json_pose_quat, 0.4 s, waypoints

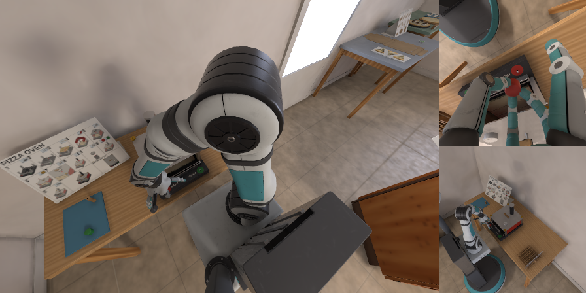R 330 253 167, 17 0 -99, 97 17 17, 23, tips 0 -18 145, 89 -29 145, 11 16 145, -12 16 145, -89 -29 145. Base. Camera 2 152 844, 47 -30 -83, -53 -85 0
{"arm": {"position": [0.330, 0.253, 0.167], "rotation": [0.066, 0.644, 0.760, 0.056], "gripper": 0.023, "thumb": [0.000, -0.018, 0.145], "index": [0.089, -0.029, 0.145], "middle": [0.011, 0.016, 0.145], "ring": [-0.012, 0.016, 0.145], "little": [-0.089, -0.029, 0.145]}, "base": [0.000, 0.000, 0.000]}

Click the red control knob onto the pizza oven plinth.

{"arm": {"position": [0.331, 0.257, 0.135], "gripper": 0.008, "thumb": [0.000, 0.006, 0.129], "index": [0.090, -0.029, 0.145], "middle": [-0.003, -0.002, 0.131], "ring": [0.002, -0.002, 0.132], "little": [-0.089, -0.029, 0.146]}}
